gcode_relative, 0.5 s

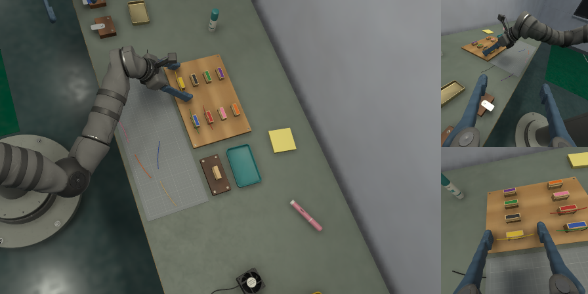R 695 -131 837, 68 -4 -73, -6 -100 0, 104. L 459 143 955, 23 -87 -44, -95 -29 7, 124. Camera 377 -705 1973, 28 26 -92, 90 -41 15

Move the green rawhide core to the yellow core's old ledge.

T1 G91 G1 X-2.5 Y-23.4 Z25.4
